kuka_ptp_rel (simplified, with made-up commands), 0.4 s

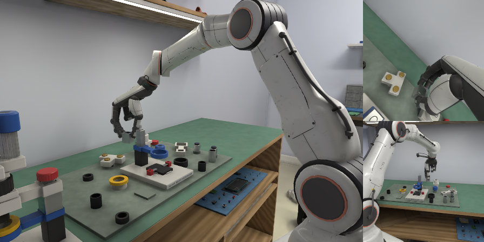R joints 0 29 77 14 53 -63, 772 87 111, 0 0 -100, 84 55 0, 28, tips 21 43 176, 34 91 178, 9 92 178, -14 58 84, -30 58 76. Torso joints 328. Base. Camera -117 462 359, 80 -56 -21, -57 -82 1

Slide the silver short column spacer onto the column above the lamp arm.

PTP_REL {A1 -1.01, A2 -9.12, A3 3.36, A4 -6.47, A5 3.64, A6 8.83}
GRIP(12.5)
SET_ring({ring_x -1.0, ring_y 1.0, ring_z -3.1})
SET_little({little_x -0.1, little_y 0.7, little_z -1.7})
